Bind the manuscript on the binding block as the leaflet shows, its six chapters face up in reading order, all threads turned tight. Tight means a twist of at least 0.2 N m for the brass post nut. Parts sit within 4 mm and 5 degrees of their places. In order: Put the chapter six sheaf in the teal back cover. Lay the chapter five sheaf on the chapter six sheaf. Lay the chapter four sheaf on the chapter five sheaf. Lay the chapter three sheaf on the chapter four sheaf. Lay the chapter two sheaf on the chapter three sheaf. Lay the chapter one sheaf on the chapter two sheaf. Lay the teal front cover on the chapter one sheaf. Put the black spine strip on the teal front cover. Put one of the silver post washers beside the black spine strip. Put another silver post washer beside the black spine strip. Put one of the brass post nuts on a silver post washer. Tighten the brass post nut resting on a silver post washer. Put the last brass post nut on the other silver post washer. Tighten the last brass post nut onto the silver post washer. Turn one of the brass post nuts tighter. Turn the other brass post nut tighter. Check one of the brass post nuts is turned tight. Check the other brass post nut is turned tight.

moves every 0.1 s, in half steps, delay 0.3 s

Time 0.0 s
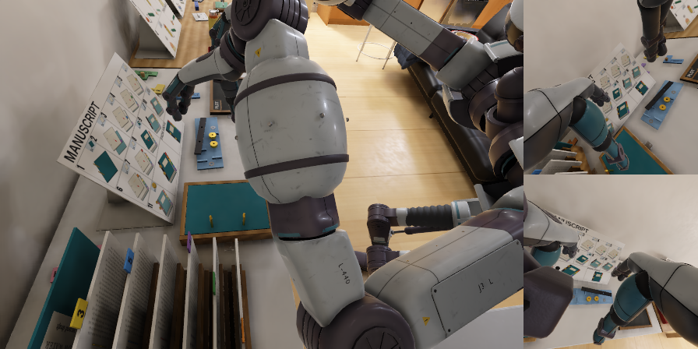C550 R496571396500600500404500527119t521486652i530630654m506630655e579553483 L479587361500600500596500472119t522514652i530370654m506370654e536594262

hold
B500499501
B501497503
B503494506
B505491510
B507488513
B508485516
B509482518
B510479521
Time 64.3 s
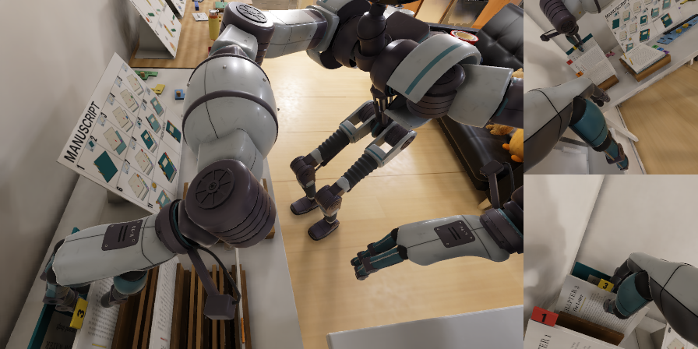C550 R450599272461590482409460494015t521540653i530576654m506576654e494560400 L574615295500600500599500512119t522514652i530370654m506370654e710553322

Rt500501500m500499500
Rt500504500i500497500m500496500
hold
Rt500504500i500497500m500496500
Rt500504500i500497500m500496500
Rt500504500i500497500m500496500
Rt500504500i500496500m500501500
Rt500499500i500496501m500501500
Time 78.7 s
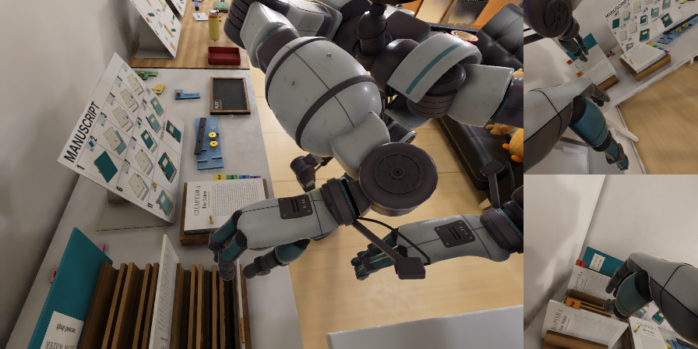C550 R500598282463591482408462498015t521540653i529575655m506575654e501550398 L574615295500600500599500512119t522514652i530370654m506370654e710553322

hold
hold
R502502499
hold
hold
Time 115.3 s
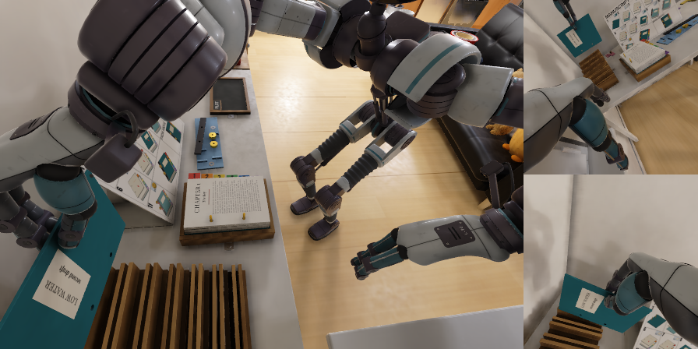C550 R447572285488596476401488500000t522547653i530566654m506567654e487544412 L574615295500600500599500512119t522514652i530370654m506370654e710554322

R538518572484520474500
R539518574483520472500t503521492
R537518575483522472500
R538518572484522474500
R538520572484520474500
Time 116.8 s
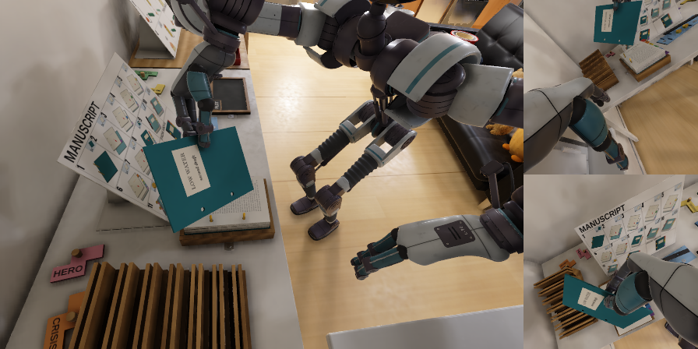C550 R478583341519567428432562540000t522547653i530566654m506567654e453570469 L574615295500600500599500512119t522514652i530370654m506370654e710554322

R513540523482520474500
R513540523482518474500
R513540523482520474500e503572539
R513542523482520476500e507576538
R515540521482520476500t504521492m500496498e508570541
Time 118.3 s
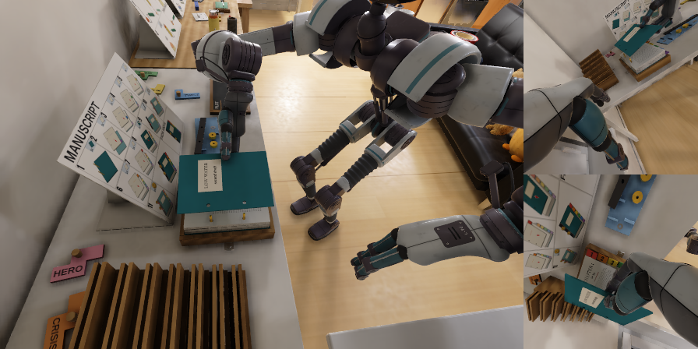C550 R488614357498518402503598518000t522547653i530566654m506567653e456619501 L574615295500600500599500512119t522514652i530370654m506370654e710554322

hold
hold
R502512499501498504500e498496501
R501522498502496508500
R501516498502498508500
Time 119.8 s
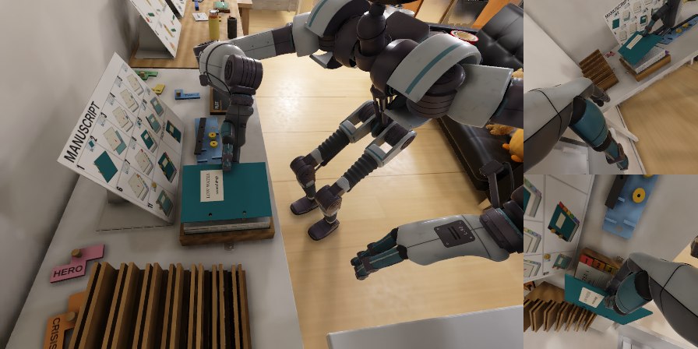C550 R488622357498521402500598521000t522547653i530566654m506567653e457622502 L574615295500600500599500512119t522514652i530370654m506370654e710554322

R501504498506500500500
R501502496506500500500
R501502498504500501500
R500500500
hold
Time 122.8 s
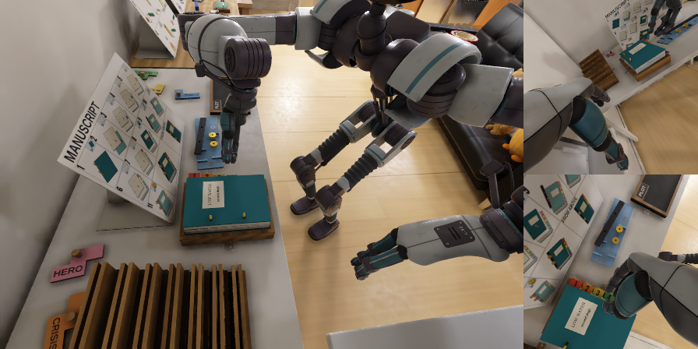C550 R487623368494572431494569573016t522540653i530576654m506576655e451590481 L574615295500600500599500512119t522514652i530370654m506370654e710554322

R485496519511480501500t500496500e497468520
R482496522513474500500e498476521
R478494525515470500500e500464521
R477494528515468502500e500452527
R477492528516468504500e501458518
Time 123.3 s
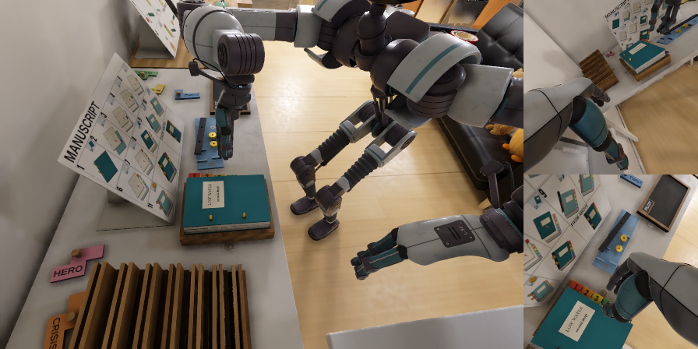C550 R485622371503577436483563576030t521533653i530584654m506584655e450583485 L574615295500600500599500512119t522514652i530370654m506370654e710554322

R475492528516468506500e503456516
R477494528516466506500e504446520
R476496526514466506500e507440517
R479498527515468508500e507444517
R479498529514468511500e507456517
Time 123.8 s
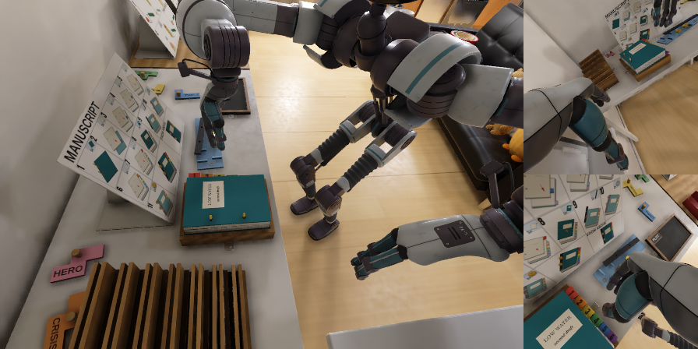C550 R479621380518585451458552575031t521533653i530584654m506584655e450573491 L574615295500600500599500512119t522514652i530370654m506370654e710554322

R479498529514468511500e507460517 Le500500500
R479498527513468509500e509458516
R479500527513468509500e508466519
R479506527512466511500
R481516528510466514500
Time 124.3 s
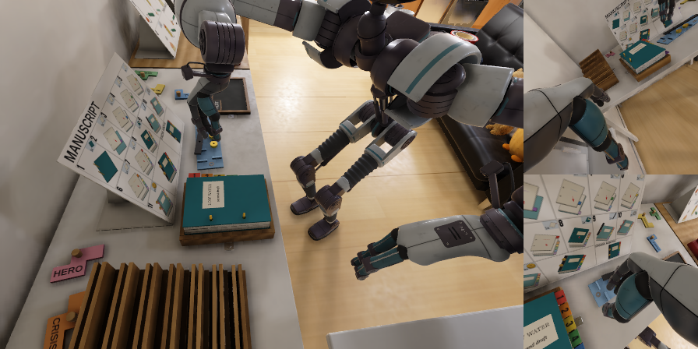C550 R473621388524592469433538564031t521533653i530584654m506584655e452559496 L574615295500600500599500512119t522514652i530370654m506370654e710554322

R481522528510468514500
R481522528508468514500
R481520528508468514500
R482520530508468514500
R481522528506468515500
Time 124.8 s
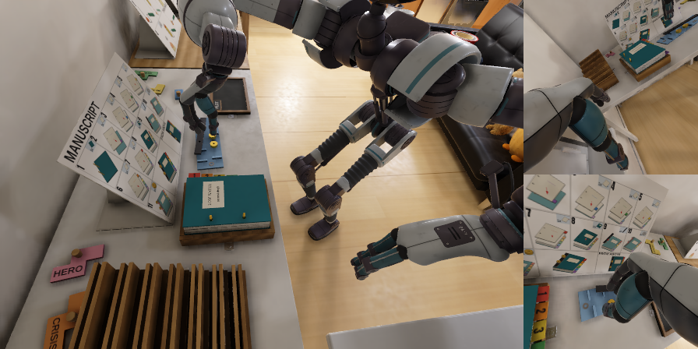C550 R468625396520597486413524542031t521533653i530584654m506584655e453556501 L574615295500600500599500512119t522514652i530370654m506370654e710554322

R481522528505468515500
R484522530503468516500e507506546
R485520527502470514500e508504548
R487518525502474512500
R489518520503478510500
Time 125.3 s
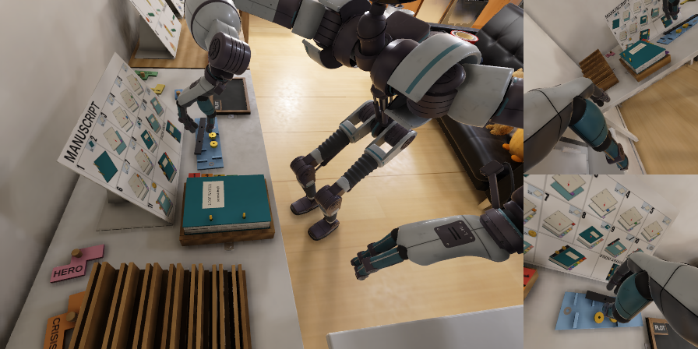C550 R462630404509600497402510514031t521533653i530584654m506584655e454558511 L574615295500600500599500512119t522514652i530370654m506370654e710554322

R491524513500486508500
R496528507499492504500
R497520505
hold
hold
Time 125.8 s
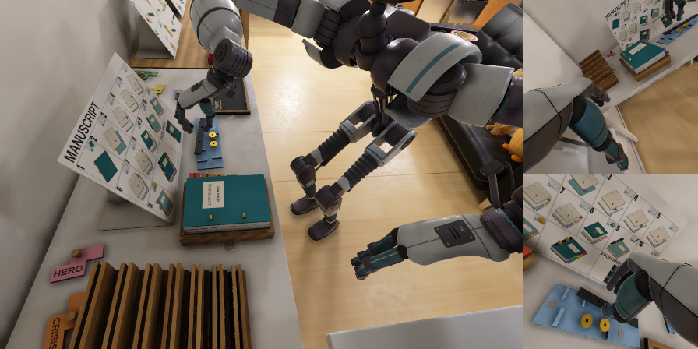C550 R459637410500600500400500494031t521533653i530584654m506584655e455561521 L574615295500600500599500512119t522514652i530370654m506370654e710553322

hold
R501502498
R501508498
R500512500
R500512500
R500510500
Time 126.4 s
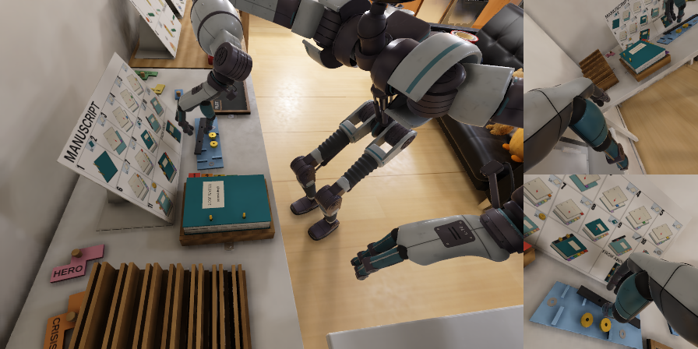C550 R458638410500600500400500494031t521533653i530584654m506584655e455562521 L574615295500600500599500512119t522514652i530370654m506370654e710553322

R500510500
R500510500
R500512500
R500512500
R500512500
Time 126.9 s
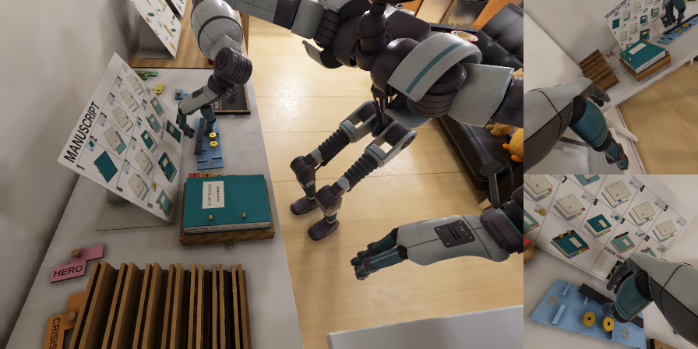C550 R459641410500600500400500494031t521533653i530584654m506584655e455564521 L574615295500600500599500512119t522514652i530370654m506370654e710553322

R500510500
R500510500
R500512500
R500512500e500498492
R500510500
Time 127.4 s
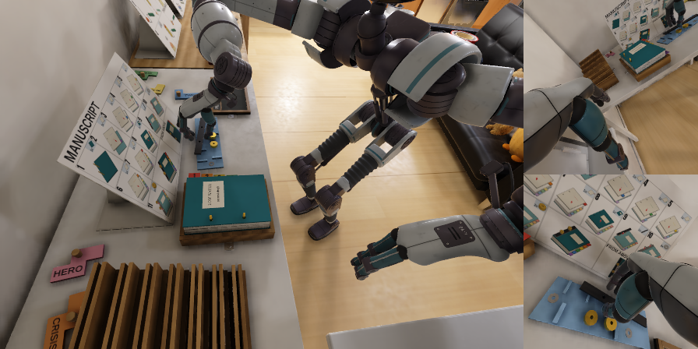C550 R459644410500600500400500494031t521533653i530584654m506584655e455565520 L574615295500600500599500512119t522514652i530370654m506370654e710553322

R500510500
R500510500
R501512502
R500500500 L500500500
Rt500499501
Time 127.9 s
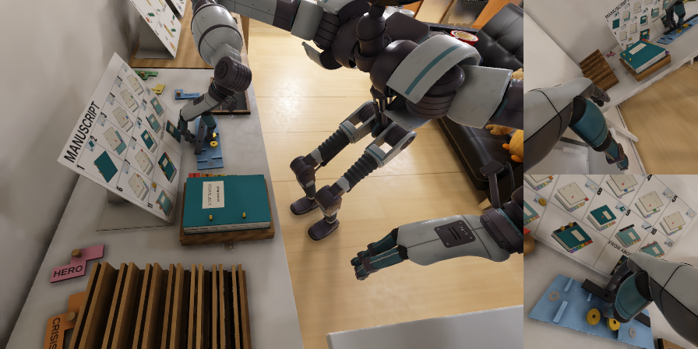C550 R458647410500600500400500494031t521533653i530584654m506584655e454565520 L574615295500600500599500512119t522514652i530370654m506370654e710554322

hold
hold
hold
hold
Rt500503500i500498500m500497500
Rt500506500i500496500m500495500
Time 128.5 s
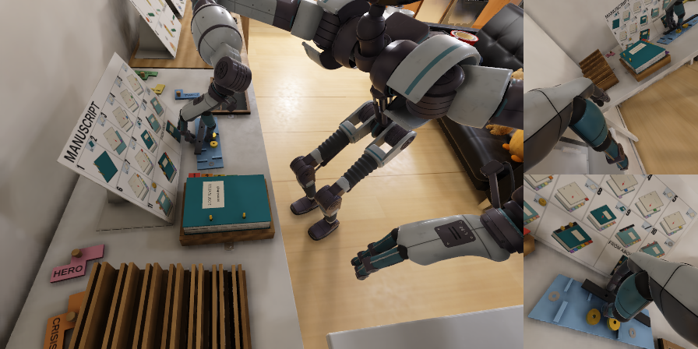C550 R459647410500600500400500494031t521533654i530584654m506584655e454566520 L574615295500600500599500512119t522514652i530370654m506370654e710554322

Ri500496500m500495500
Rt500506500i500496500m500495500
Rt500506500i500496500m500495500
Rt500506499i500496500m500495499
Rt500501499i500495500m500500499
Rt500507498i500498499m500498499
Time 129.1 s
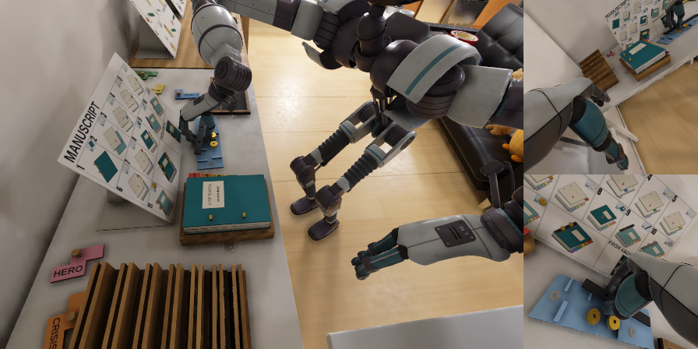C550 R459647410500600500400500494021t521537654i530579654m506579655e454566520 L574615295500600500599500512119t522514652i530370654m506370654e710554322

Rt501513496i500495498m500496498
Rt501518495i500493497m500494498
hold
Ri500492498
hold
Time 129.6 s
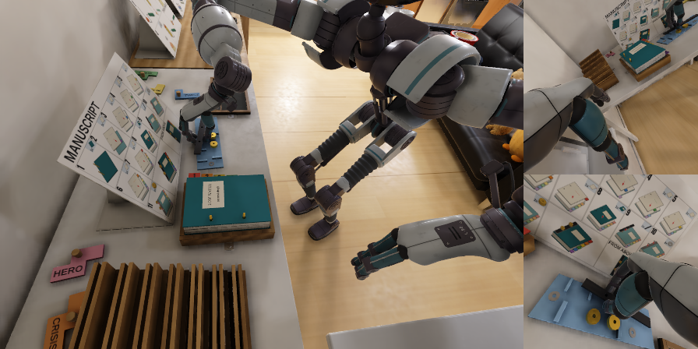C550 R459647410500600500400500494018t521539653i530577654m506577654e454566520 L574615295500600500599500512119t522514652i530370654m506370654e710554322

Rt501515496
hold
R500494500
R500480500
R501460498
R504444493501496502500
R509438481502490501500
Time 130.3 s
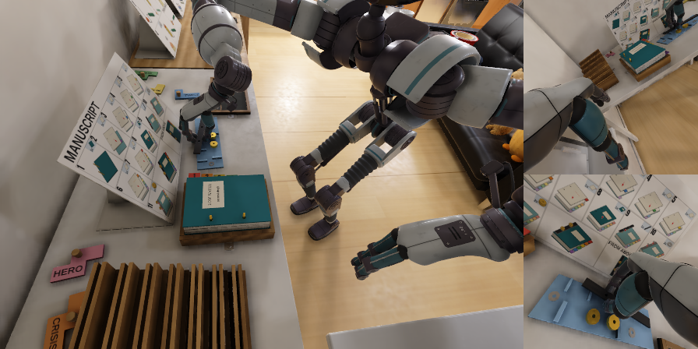C550 R459645410500600500400500494017t521540653i530577655m506577655e455565520 L574615295500600500599500512119t522514652i530370654m506370654e710554322

R518444461502480499500e502466479
R525448445502470499500e500462473
R531452436502464499500
R531452435500464500500
R531454435500464500500
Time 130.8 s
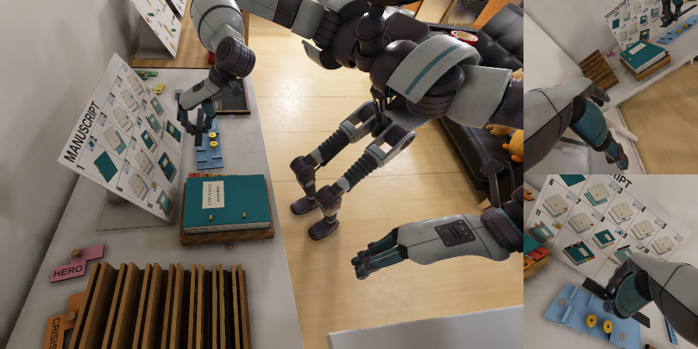C550 R461632404500600501401500483017t521540653i530577655m506577655e455559518 L574615295500600500599500512119t522514652i530370654m506370654e710554322

R531456435500464500500
R530466433499464498500e500480465
R530478433499464498500
R531490435500464500500i499491497
R529498435500464500500
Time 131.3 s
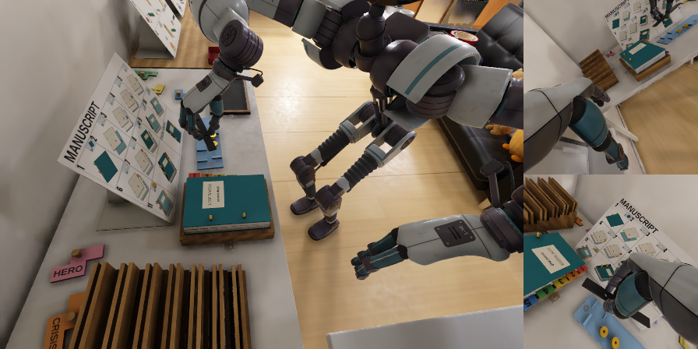C550 R470620386499600502413500451017t521540653i530577655m506577655e455552508 L574615295500600500599500512119t522514652i530370654m506370654e710554322

R529504435500464500500
R531504435498464501500e496504459
R531502435498464501500
R531502436500464500500
R529504435499464498500
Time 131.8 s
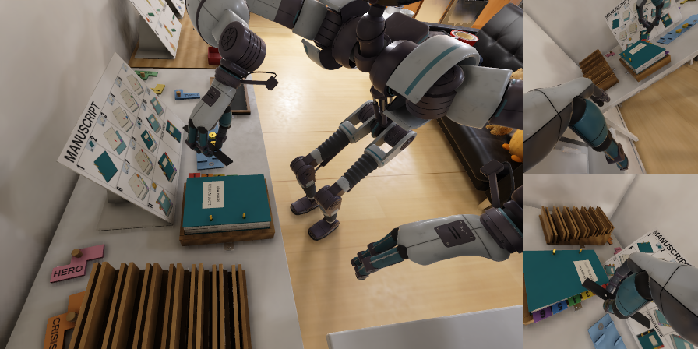C550 R478618369498600503434501425017t521540653i529577654m505577655e454550496 L574615295500600500599500512119t522514652i530370654m506370654e710554322

R529506435499464498500
R529504435498464501500e500512452
R531504435498464501500e502506451
R533504434500464500500
R531504436500464500500
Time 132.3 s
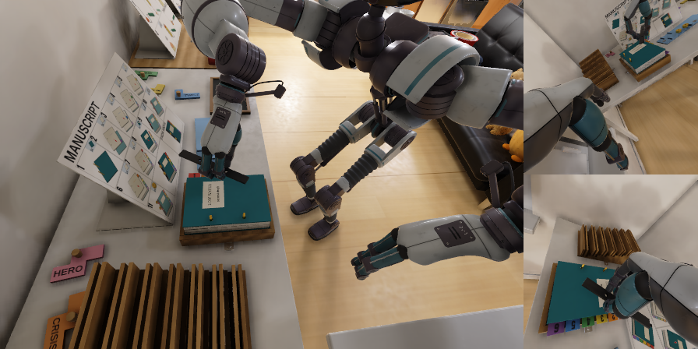C550 R486618351497600503463501407017t521540653i529577654m505577655e454552483 L574615295500600500599500512119t522514652i530370654m506370654e710554322

R528506440498466499500
R523506445498468499500
R521506452498474501500
R519506459498478501500
R514512471500484500500
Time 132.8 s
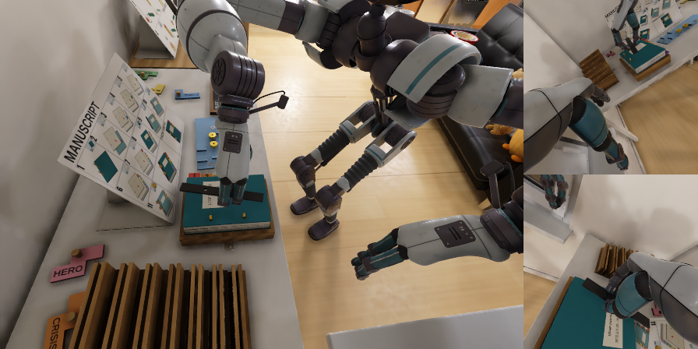C550 R495619334496600501495501400017t521540653i529577654m505577655e455555468 L574615295500600500599500512119t522514652i530370654m506370654e710554322

R509514481500488500500
R503508491
hold
hold
R500512506498496501500
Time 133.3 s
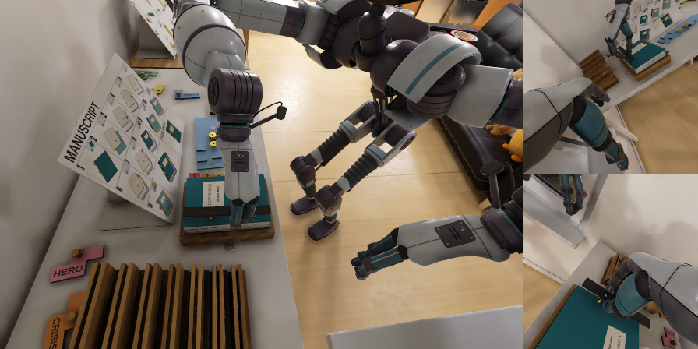C550 R499622325495600500512501401017t521540653i529577654m505577655e456560458 L574615295500600500599500512119t522514652i530370654m506370654e710554322

R500524513498492501500
R497520511
hold
hold
hold
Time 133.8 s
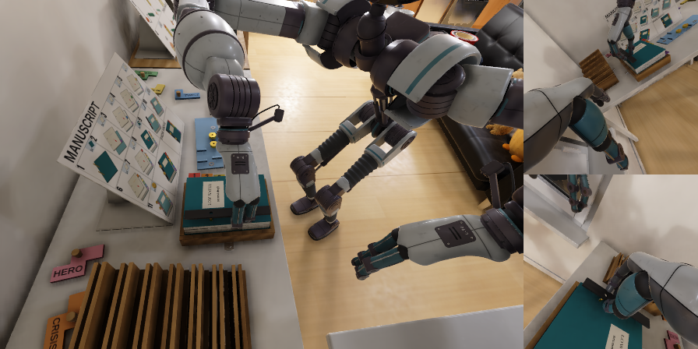C550 R498625327495600499516500401017t521540653i529577654m505577655e455563460 L574615295500600500599500512119t522514652i530370654m506370654e710554322

R499502498
R499506498502500499500
R499510498
R500512500e500498500
R500512500
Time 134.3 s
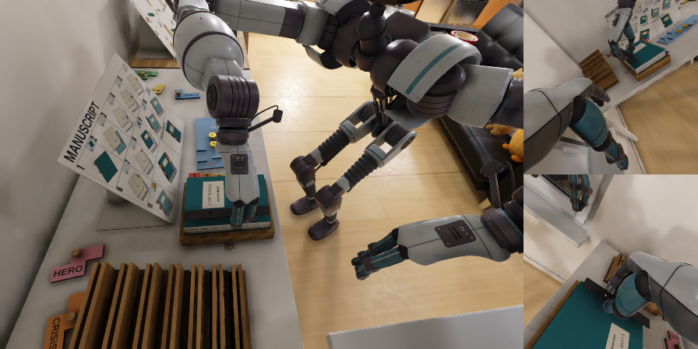C550 R498625327495600499516500401017t521540653i529577654m505577655e455563460 L574615295500600500599500512119t522514652i530370654m506370654e710554322

R500510500
R500508500
R500510500
R500510500
R500512500
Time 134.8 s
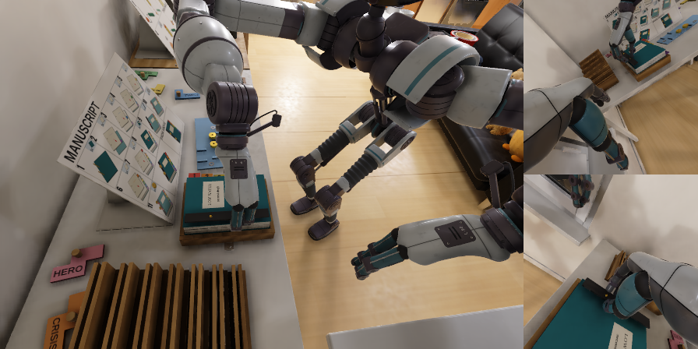C550 R498628327495600500516501401017t521540653i529577654m505577655e455564459 L574615295500600500599500512119t522514652i530370654m506370654e710554322

R500512500t500514496i500491497
R500500500
hold
hold
hold
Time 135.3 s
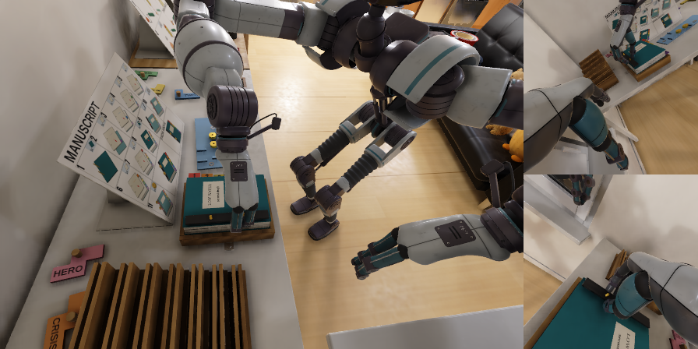C550 R498630327495600500516501401017t521540653i529577654m505577655e455565459 L574615295500600500599500512119t522514652i530370654m506370654e710554322

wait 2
Rt500511497i500493498m501495498
R500498500t500504499i500498499m500498499
Rt500499500i500501500m500501500
R500498500
R500498500i500501500m500501500
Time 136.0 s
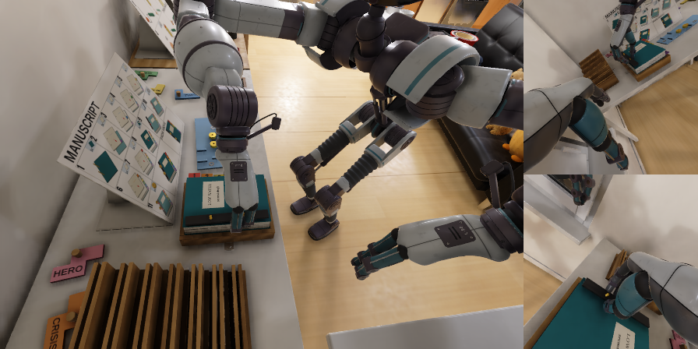C550 R498630327495600500516501401017t521540653i530577654m506577655e455565459 L574615295500600500599500512119t522514652i530370654m506370654e710554322

Rt500499500i500501500m500501500
Rt500497500i500503500m500503500
Rt500493500i500506500m500505500
Rt500495500i500505500m500504500
Ri500502501
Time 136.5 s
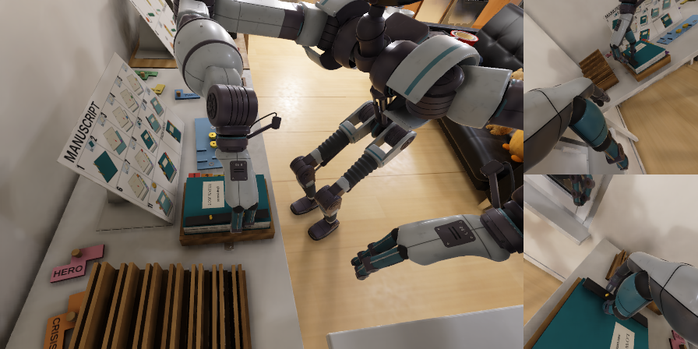C550 R498629327495600500516501401022t521537654i530579654m506579655e455565459 L574615295500600500599500512119t522514652i530370654m506370654e710554322

R500494500t501500500
R500480500i500499500
R500468500
R500462500
R500468500
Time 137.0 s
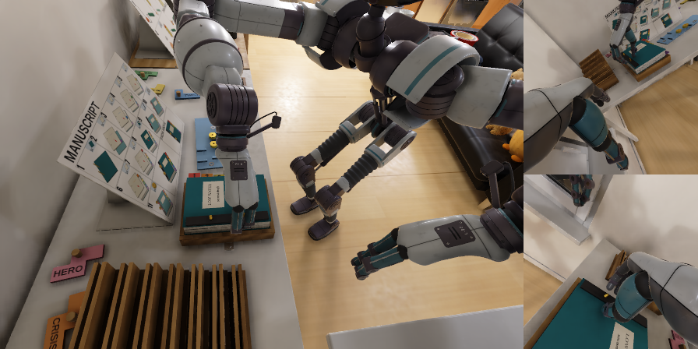C550 R498628327495600500516501401031t521532654i530584655m506584655e455564459 L574615295500600500599500512119t522514652i530370654m506370654e710554322

R500482500
hold
hold
hold
Rt500497500i500505501m500497498
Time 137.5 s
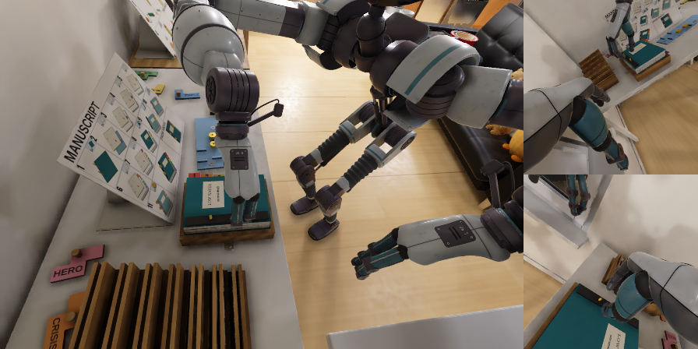C550 R498621327495600500516501401031t521532654i530583655m506584655e456561460 L574615295500600500599500512119t522514652i530370654m506370654e710554322

Rt500485502i498518503m501484487
Rt500468502i495532502m502474466
Rt500463499i493534498m502474453
Rt500470496i494527495m502490457
Rt500483496m501498477
Ri499507498m501499490
Rm500499494
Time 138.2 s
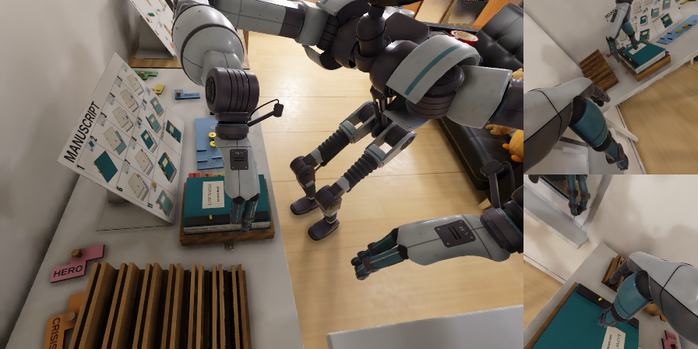C550 R498621327495600500516501401062t521503656i525614657m507557621e456561460 L574615295500600500599500512119t522514652i530370654m506370654e710554322

hold
Rt500505501i500499500
R496500514500504500500t500509501i500496501
R491500532500508500500t500511501i499493502
R484498551498512499500t500511500i500491501e490486551
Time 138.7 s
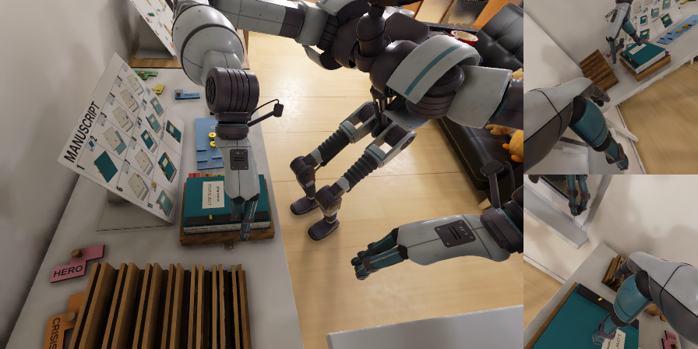C550 R498621327495600500516501401085t521487652i522630653m508554593e456561460 L574615295500600500599500512119t522514652i530370654m506370654e710554322

R481498564498516499500t500511500i500489501
R475498578498520499500t500511500i500490500
R472498590499524498500t500510500i500490500
R469498599499526498500t501510495i500490500
R470498603499526498500t502511487i500489495e498494605
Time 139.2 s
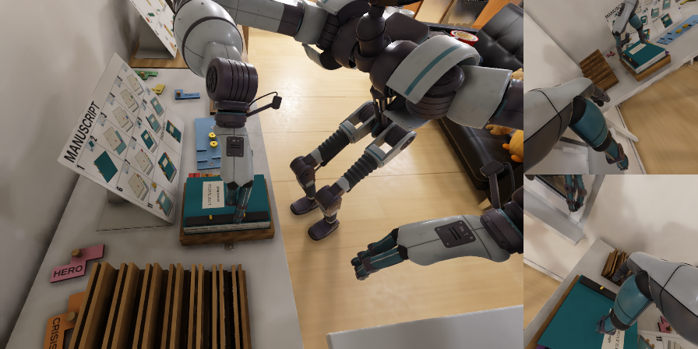C550 R495621339496600499505499400061t521504653i522616655m508554593e453559475 L574615295500600500599500512119t522514652i530370654m506370654e710554322

R468498603499528498500t502510483i501489489e504490605
R468498603500528500500t501506486i502490484
R470502603500526500500t501506492i503491486
R468502603499526498500t500508496i502492491
R468516601499526498500i502491496e521514604
